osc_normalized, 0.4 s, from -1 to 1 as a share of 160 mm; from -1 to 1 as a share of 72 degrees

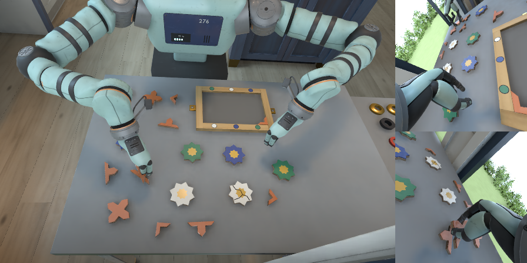R 579 -120 913, 1 0 -100, 88 48 1, 7, tips 13 27 104, 13 54 105, 5 38 53. L 480 243 914, -9 9 -99, -68 72 13, 10, tips 13 -24 104, 13 -56 105, 5 -36 63. Base. Camera 843 -25 1482, -56 7 -83, 1 100 7

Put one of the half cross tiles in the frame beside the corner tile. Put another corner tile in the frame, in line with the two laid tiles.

[-0.423, 0.643, 0.003, 0.002, 0.002, 0.284, 1.00, 0.000, 0.000, 0.000, 0.000, 0.000, 0.000, 0.000, 0.000, 0.000, 0.425, -0.051, 0.005, -0.016, -0.040, 0.429, 0.75, 0.000, 0.000, 0.000, 0.000, 0.000, 0.000, 0.000, 0.000, 0.000, 0.000, 0.000, 0.000]
